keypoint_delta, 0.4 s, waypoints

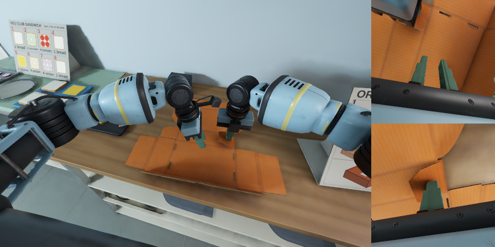R 165 459 378, 1 100 0, 98 -1 -19, 0. L 56 423 332, 37 93 -6, -8 -3 -100, 24. Base. Camera 489, 0 71 70, 100 0 0

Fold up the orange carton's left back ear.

R498519499494499502503500501 L450461531472513552442513497 B500500500
